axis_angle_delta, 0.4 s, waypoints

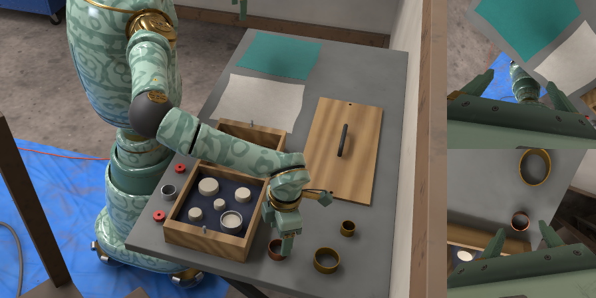R 289 -679 68, 0 0 -100, 0 -100 0, 70. L 382 153 207, 0 -1 -100, 1 -100 1, 110. Base. Camera 40 -1301 952, 14 72 -68, 98 -20 -1

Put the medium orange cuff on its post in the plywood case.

right position: -0.1 0.4 -4.7
base: 0.0 0.0 0.0
